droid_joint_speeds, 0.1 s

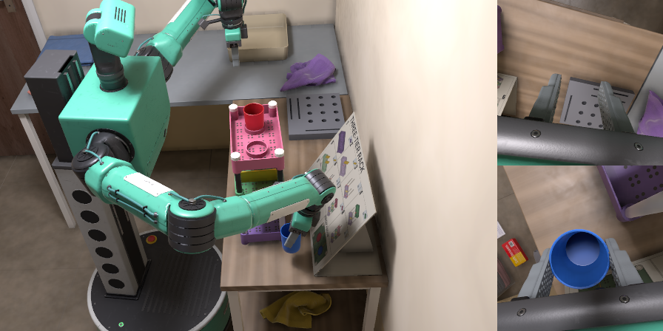R joints 106 38 -118 90 -62 85 -132, 573 -231 117, -34 2 -94, 7 100 0, 56. L joints 123 68 -84 131 125 -108 81, 351 291 359, 1 0 -100, -19 98 0, 42. Torso joints 567. Base. Camera 677 -1195 1269, -15 72 -67, 99 15 -7

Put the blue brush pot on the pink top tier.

[0.29, 0.04, 0.15, -0.01, 0.19, 0.36, 0.03, 0.58, -0.02, 0.01, -0.01, 0.02, -0.02, 0.02, 0.00, 0.62, 0.012, 0.000, 0.000, 0.00]
